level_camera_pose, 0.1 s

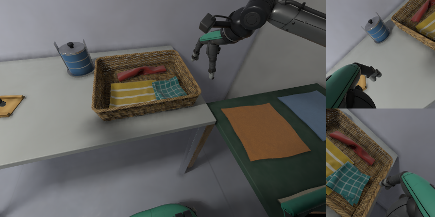R 144 278 430, 0 100 0, -34 0 94, 96, tips 15 -10 124, 23 102 125, 6 104 126, -10 40 66, -21 39 59. L -412 285 194, -1 100 0, 17 0 -98, 96, tips 15 9 124, 24 -104 125, 6 -104 125, -10 -40 66, -21 -39 59. Base. Head -15 44. Camera 492, 2 76 65, 100 -3 0
R536569358500600500466500594096t500500500i500500500m500500500r500500500l500500500 L397571299499600500517500402096t500500500i500500500m500500500r500500500l500500500 B500500500 E500500

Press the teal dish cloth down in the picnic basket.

R538569354500600500466500594096t500498500i500503499m500502500l500501500 Lt500504499i500498500m500497500
